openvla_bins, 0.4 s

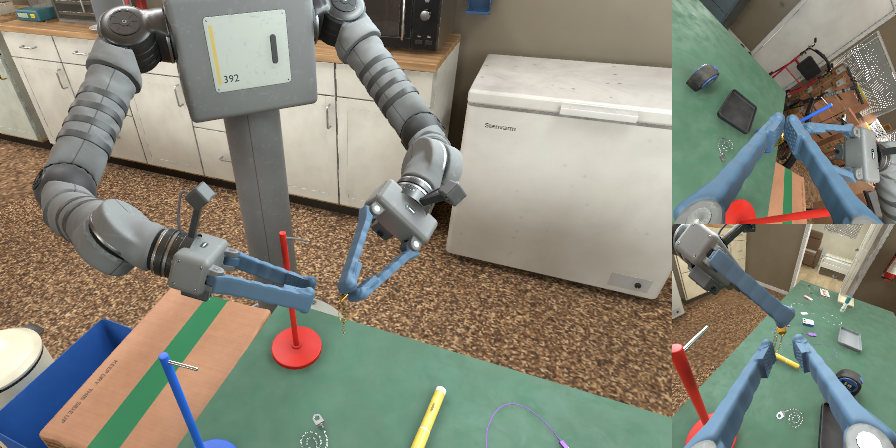R -44 91 586, 95 30 6, -1 25 -97, 23. L 23 83 578, -51 69 -50, -74 -66 -15, 0. Camera 646, -3 -81 -59

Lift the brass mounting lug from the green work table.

128 128 128 128 128 128 48 128 128 128 128 128 128 0
